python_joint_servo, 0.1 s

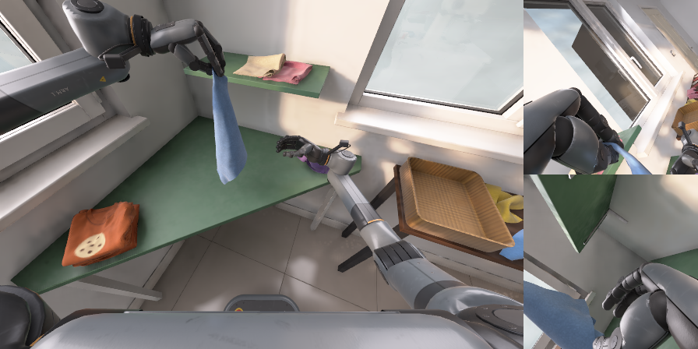R joints 24 23 -15 63 -53 67 173, 591 -77 979, -36 93 10, 93 36 0, 34, tips 16 21 123, 26 72 125, 6 72 125, -15 72 121. L joints 74 80 -65 93 -13 48 105, 580 104 1237, 18 -60 -78, -20 75 -63, 0, tips 12 -42 123, 23 -47 124, 6 -51 126, -13 -48 121. Torso joints 648. Base. Head 0 50. Camera 127 0 1398, 64 0 -77, 0 -100 0
right.servo_j([0.412, 0.405, -0.260, 1.097, -0.926, 1.163, 3.011])
right.gripper.move(0.034)
right.move_thumb(0.016, 0.021, 0.123)
right.move_index(0.026, 0.072, 0.125)
right.move_middle(0.006, 0.072, 0.125)
right.move_ring(-0.015, 0.072, 0.121)
left.servo_j([1.287, 1.399, -1.140, 1.618, -0.226, 0.832, 1.838])
left.gripper.move(0.000)
left.move_thumb(0.012, -0.042, 0.123)
left.move_index(0.023, -0.047, 0.124)
left.move_middle(0.006, -0.051, 0.126)
left.move_ring(-0.013, -0.048, 0.121)
torso.move(0.648)
base.move(0.000, 0.000, 0.000)
head.move(0.001, 0.881)

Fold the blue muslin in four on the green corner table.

right.servo_j([0.418, 0.401, -0.266, 1.083, -0.919, 1.180, 3.013])
right.move_thumb(0.016, 0.021, 0.124)
right.move_middle(0.006, 0.073, 0.125)
left.servo_j([1.320, 1.361, -1.156, 1.550, -0.244, 0.946, 1.815])
left.move_thumb(0.020, -0.068, 0.110)
left.move_index(0.022, -0.032, 0.116)
left.move_middle(0.006, -0.039, 0.120)
